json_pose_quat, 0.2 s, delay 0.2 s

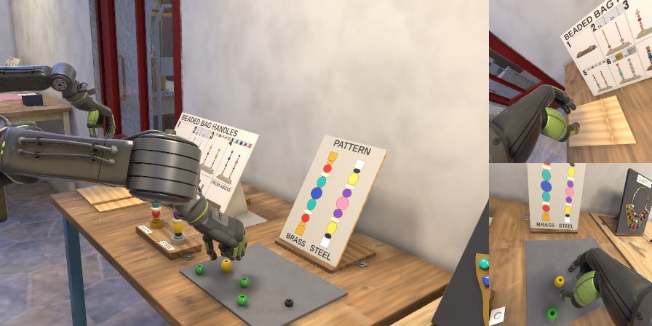R 489 -295 58, 20 23 -95, 73 -68 -1, 24, tips 15 20 124, 16 74 126, 6 43 74, -10 40 66, -21 39 60. L 522 331 208, 1 0 -100, -99 -17 -1, 25, tips 15 -27 125, 23 -67 125, 6 -66 126, -10 -40 66, -21 -39 60. Base. Camera -145 -1018 547, 66 70 -27, 73 -69 2
{"right": {"position": [0.489, -0.295, 0.058], "rotation": [0.064, -0.906, -0.395, -0.139], "gripper": 0.024, "thumb": [0.015, 0.020, 0.124], "index": [0.016, 0.074, 0.126], "middle": [0.006, 0.043, 0.074], "ring": [-0.010, 0.040, 0.066], "little": [-0.021, 0.039, 0.060]}, "left": {"position": [0.522, 0.331, 0.208], "rotation": [0.002, -0.765, 0.644, -0.004], "gripper": 0.025, "thumb": [0.015, -0.027, 0.125], "index": [0.023, -0.067, 0.125], "middle": [0.006, -0.066, 0.126], "ring": [-0.010, -0.040, 0.066], "little": [-0.021, -0.039, 0.060]}, "base": [0.000, 0.000, 0.000]}

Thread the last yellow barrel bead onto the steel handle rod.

{"right": {"position": [0.494, -0.291, 0.051], "gripper": 0.019, "thumb": [0.015, 0.023, 0.123], "index": [0.016, 0.070, 0.125], "middle": [0.006, 0.043, 0.073], "ring": [-0.010, 0.040, 0.065], "little": [-0.021, 0.039, 0.059]}, "left": {"position": [0.522, 0.330, 0.208], "middle": [0.006, -0.067, 0.125], "little": [-0.021, -0.039, 0.059]}}
